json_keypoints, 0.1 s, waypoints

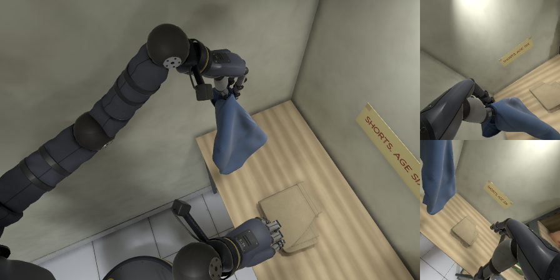R 576 -93 1271, 0 0 -100, 100 0 0, 96, tips 15 -12 123, 21 106 124, 4 106 125, -13 107 122, -28 104 102. L 715 185 1377, 3 0 -100, -100 9 -3, 0, tips 14 -38 125, 22 -51 126, 6 -52 127, -13 -47 122, -27 -49 109. Base. Camera 512 -156 1916, 16 43 -89, 86 -50 -9
{"right": {"points": [575.8, -93.4, 1390.6, 517.7, -93.4, 1270.6, 633.7, -93.4, 1270.5], "thumb": [14.9, -12.0, 123.1], "index": [21.1, 105.6, 124.2], "middle": [3.9, 106.3, 125.3], "ring": [-12.6, 106.7, 121.6], "little": [-28.2, 104.4, 102.2]}, "left": {"points": [710.8, 185.7, 1497.2, 704.8, 186.2, 1376.9, 724.8, 184.4, 1377.6], "thumb": [14.4, -38.1, 125.1], "index": [21.8, -51.4, 126.0], "middle": [5.6, -51.8, 126.6], "ring": [-12.6, -47.1, 121.6], "little": [-27.2, -49.0, 109.3]}, "base": [0.0, 0.0, 0.000]}

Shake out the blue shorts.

{"right": {"points": [575.1, -93.1, 1390.0, 517.0, -93.1, 1270.0, 633.0, -93.1, 1270.0]}, "left": {"points": [709.6, 185.6, 1498.3, 704.1, 186.1, 1378.0, 724.1, 184.4, 1378.7], "thumb": [19.7, -76.7, 104.8], "index": [19.0, -28.2, 115.2], "middle": [5.0, -39.3, 120.0], "ring": [-12.4, -46.9, 121.1], "little": [-27.0, -49.5, 109.3]}}
